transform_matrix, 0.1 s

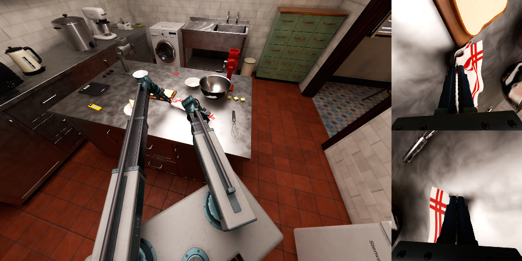R 521 -412 48, -2 -55 -83, -36 78 -51, 2. L 844 -265 48, 0 -55 -83, 35 -78 52, 3. Camera 28 -39 703, 54 -31 -78, -49 -87 0
right matrix: -0.934 -0.358 -0.018 0.521 -0.289 0.782 -0.553 -0.412 0.212 -0.511 -0.833 0.048; gripper: 0.002
left matrix: 0.936 0.351 -0.004 0.844 0.290 -0.780 -0.555 -0.265 -0.198 0.518 -0.832 0.048; gripper: 0.003

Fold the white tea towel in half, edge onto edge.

right matrix: -0.923 -0.379 -0.068 0.510 -0.312 0.839 -0.446 -0.389 0.226 -0.391 -0.892 0.034; gripper: 0.000
left matrix: 0.924 0.378 -0.055 0.833 0.316 -0.836 -0.448 -0.243 -0.215 0.397 -0.892 0.034; gripper: 0.006
